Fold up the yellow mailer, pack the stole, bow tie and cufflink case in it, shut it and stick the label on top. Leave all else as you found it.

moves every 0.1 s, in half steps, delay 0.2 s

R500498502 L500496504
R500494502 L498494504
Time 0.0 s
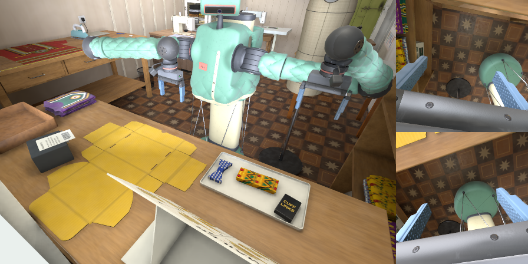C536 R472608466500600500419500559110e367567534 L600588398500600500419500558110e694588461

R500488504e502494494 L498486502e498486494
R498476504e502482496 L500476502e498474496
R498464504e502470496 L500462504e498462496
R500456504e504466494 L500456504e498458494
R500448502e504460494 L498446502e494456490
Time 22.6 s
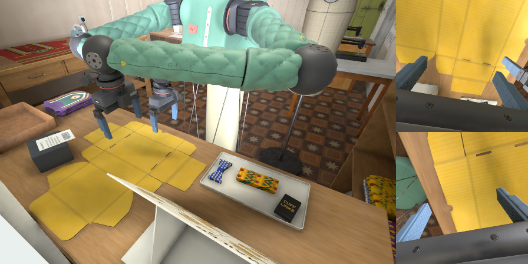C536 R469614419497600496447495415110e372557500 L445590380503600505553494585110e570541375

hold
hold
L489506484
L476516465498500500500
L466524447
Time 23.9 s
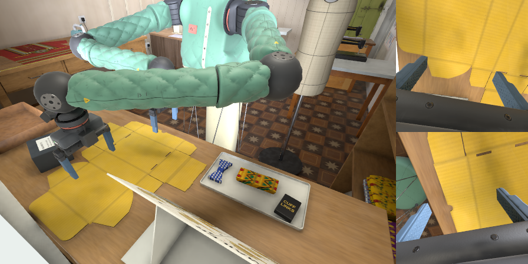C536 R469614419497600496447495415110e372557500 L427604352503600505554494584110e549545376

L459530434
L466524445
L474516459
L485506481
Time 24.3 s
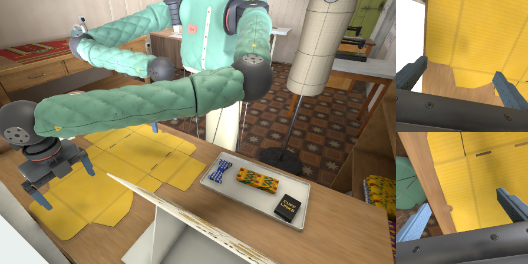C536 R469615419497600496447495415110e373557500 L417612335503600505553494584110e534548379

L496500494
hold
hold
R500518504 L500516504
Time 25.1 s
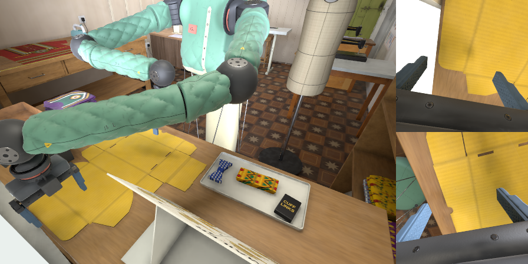C536 R469619419497600495447495416110e373559500 L413619330503600504554495584110e527551381

R502544504 L500542504e465522514
R500532504 L500528504
R500524504 L500524506500500500500
R500516502 L500514504
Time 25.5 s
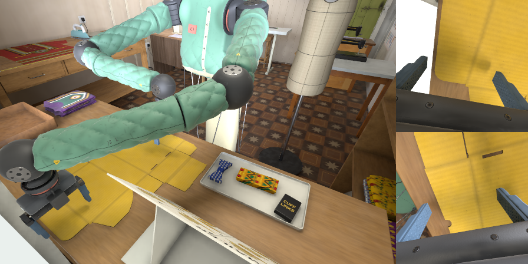C536 R469630419497600495446495416110e374566502 L413630329503600504553495585110e526555382

R500510502 L500510504
R500504502
L500498502
hold
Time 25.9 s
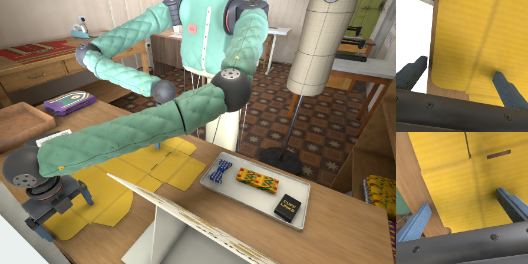C536 R469635419497600495446495416110e374568502 L413635330503600504553495585110e525558383

hold
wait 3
L500494502
hold
hold
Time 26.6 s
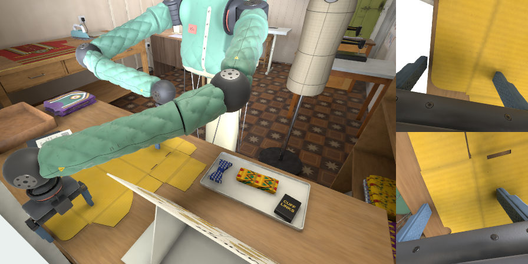C536 R469635419498600496446495416110e374568502 L413635330503600504553495585110e525558383

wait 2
L502498504
L502500504
hold
L500498502
hold
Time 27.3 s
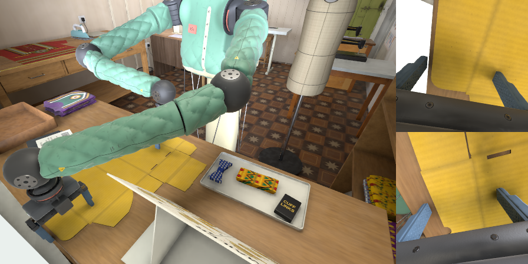C536 R469635419498600496446495416110e375568502 L413635329503600504553495585110e525558383

hold
R500502500 L500498504
R498504498 L502498506
R496506494 L504498508
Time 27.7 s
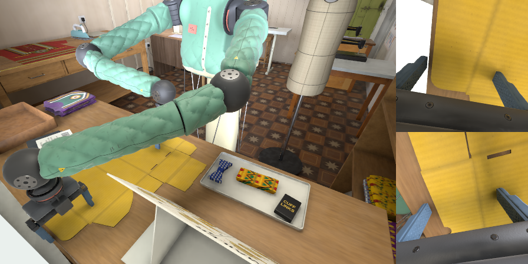C536 R469635419498600496446495416110e375568502 L413635329503600504553495585110e524558383

R494506490 L506498510
R489506484 L509498516
R489504484 L511498520
R491500488500500500500 L513496521494500502500
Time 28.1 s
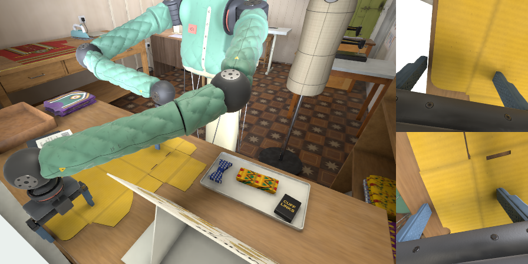C536 R469635419499600498447497415110e375568502 L413635330503600504553495585110e525558383

R494496492506500496500 L513492523486500507500
R494492490514500491500 L513488525477500513500
R491488488519500487500 L515482527469500517500
R489482486518500489500 L515478525467500518500
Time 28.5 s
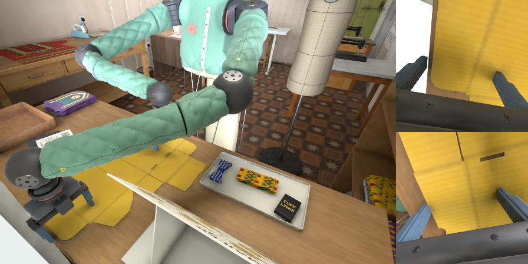C536 R468635417501600501447501415110e375568501 L413635330502600503553497585110e527558382

R493478488512500493500 L509478512480500511500
R487472485502500500500 L503474514494500502500e494492498
R483466481492500504496 L507470516506500496496
R483458479482500509500 L509460522516500489500
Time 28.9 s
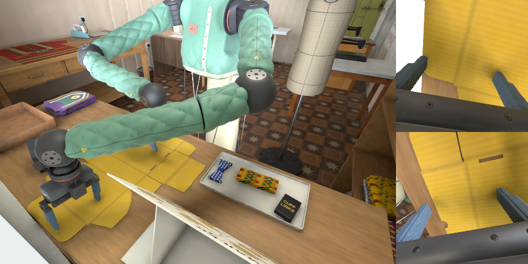C536 R467631415507599513447515416110e377569500 L417631334492599487553515584110e540557379

R485456481477500513479e494464494 L513460525521500487479
R489464484482500511500e498470492 L511466522516500491500
R491474488492500504475 L511474516508500496475
R493488486 L511486516
